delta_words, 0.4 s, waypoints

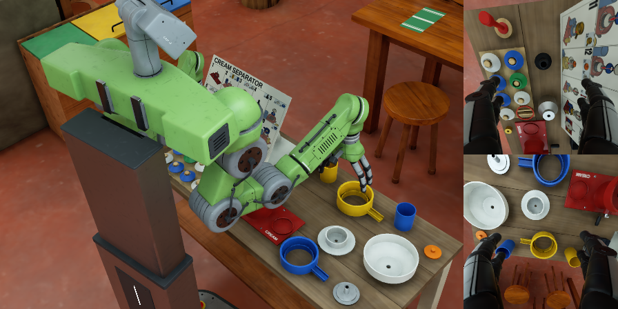R 258 1192 1176, 0 100 0, -79 0 62, 126, tips 18 -72 147, 18 72 147, -18 72 147, -18 -72 147. L -215 1286 1603, 0 100 0, 82 0 57, 126, tips 18 74 147, 18 -74 147, -18 -74 147, -18 74 147. Base. Camera 2174, -5 68 74, 100 7 0

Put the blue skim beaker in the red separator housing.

R right 82 down 38 near 2 tipaway 0 close 31t500514500i500481500m500481500r500519500 L right 1 B500500500
